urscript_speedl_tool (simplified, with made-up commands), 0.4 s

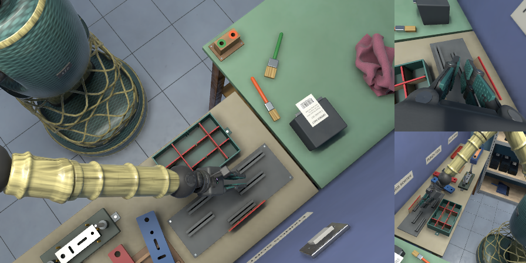R 109 1224 86, 70 71 5, 7 0 -100, 14. Camera 1343, -1 98 19, 100 1 0

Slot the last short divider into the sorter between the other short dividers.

speedl(in_tool([0.023, 0.099, 0.024, 0.47, -0.13, -0.50]), a=5)
rq_move(223)
